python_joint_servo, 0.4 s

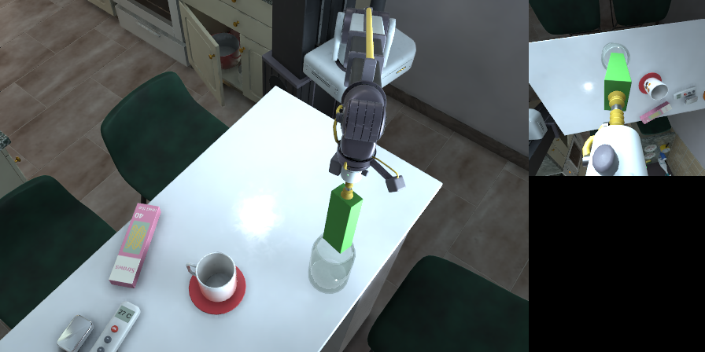R joints 51 120 183 202 0 -111 111, 546 -603 338, 10 -12 -99, 31 -94 14, 0. Torso joints 691. Camera 868 -1072 1217, -43 35 -83, 63 77 0
arm.servo_j([0.882, 2.089, 0.183, 0.202, -0.001, -1.935, 1.933])
arm.gripper.move(0.000)
torso.move(0.691)

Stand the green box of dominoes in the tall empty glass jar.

arm.servo_j([0.883, 2.035, 0.188, 0.206, -0.005, -1.961, 1.930])
